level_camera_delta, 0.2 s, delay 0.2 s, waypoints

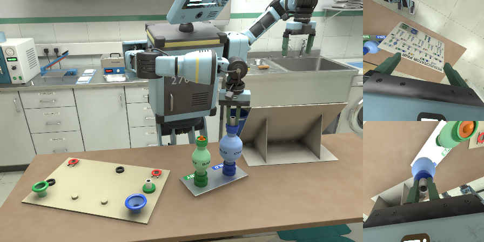R 190 450 924, 1 100 0, -99 1 16, 21. L 487 238 1161, 0 100 0, 95 0 30, 110. Base. Camera 700, 0 43 90, 100 1 0

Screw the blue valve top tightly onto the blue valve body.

R500520499501559500479 L501500498500500500500 B500500500
